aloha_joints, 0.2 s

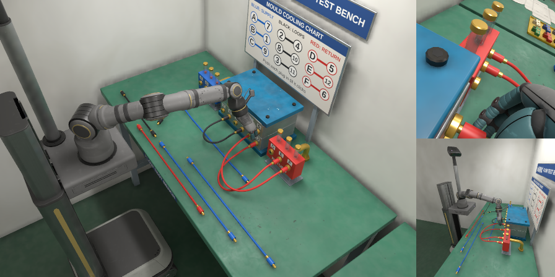R joints 43 68 54 56 99 -69 -64, 622 -248 131, 32 14 -94, -15 -97 -20, 10, tips 11 28 104, 18 51 105, 4 51 105. Torso joints 595. Base. Camera -98 -1032 1190, 38 58 -72, 84 -55 0
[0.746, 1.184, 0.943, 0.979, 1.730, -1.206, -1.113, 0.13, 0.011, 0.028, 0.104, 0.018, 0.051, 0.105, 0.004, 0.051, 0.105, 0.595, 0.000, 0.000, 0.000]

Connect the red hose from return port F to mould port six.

[0.689, 1.226, 0.942, 0.875, 1.734, -1.221, -1.144, 0.00, 0.016, 0.051, 0.094, 0.017, 0.038, 0.100, 0.004, 0.038, 0.099, 0.595, 0.000, 0.000, 0.000]
